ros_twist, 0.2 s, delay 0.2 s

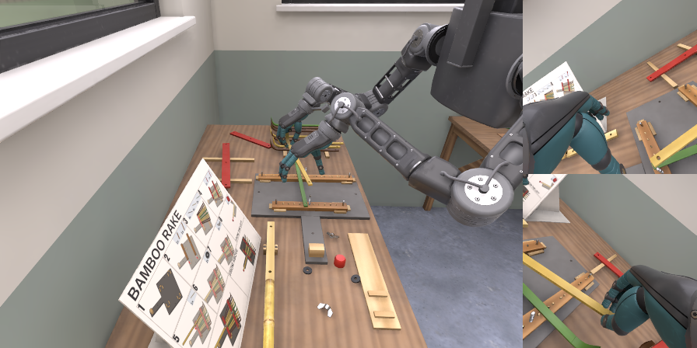R 522 -232 109, 0 -2 -100, 100 6 0, 8, tips 15 35 124, 24 58 125, 6 58 125, -10 42 56. L 548 60 160, 0 0 -100, -100 0 0, 96, tips 15 12 123, 21 -106 124, 4 -106 125, -13 -107 122. Base. Camera 774 815 650, -12 -84 -54, -99 14 0

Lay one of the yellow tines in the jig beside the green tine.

right_twist: {linear: {x: 0.000, y: 0.005, z: -0.081}, angular: {x: 0.01, y: 0.02, z: -0.03}}
right_gripper: {position: 0.000}
right_thumb: {thumb_x: 0.000, thumb_y: 0.000, thumb_z: 0.000}
right_index: {index_x: 0.000, index_y: 0.000, index_z: 0.000}
right_middle: {middle_x: 0.000, middle_y: 0.000, middle_z: 0.000}
right_ring: {ring_x: 0.000, ring_y: 0.000, ring_z: 0.000}
left_twist: {linear: {x: 0.000, y: 0.000, z: 0.000}, angular: {x: 0.00, y: 0.00, z: 0.00}}
left_gripper: {position: 0.096}
left_thumb: {thumb_x: 0.000, thumb_y: 0.000, thumb_z: 0.000}
left_index: {index_x: 0.000, index_y: 0.000, index_z: 0.000}
left_middle: {middle_x: 0.000, middle_y: 0.000, middle_z: 0.000}
left_ring: {ring_x: 0.000, ring_y: 0.000, ring_z: 0.000}
cmd_vel: {linear: {x: 0.000, y: 0.000}, angular: {z: 0.00}}
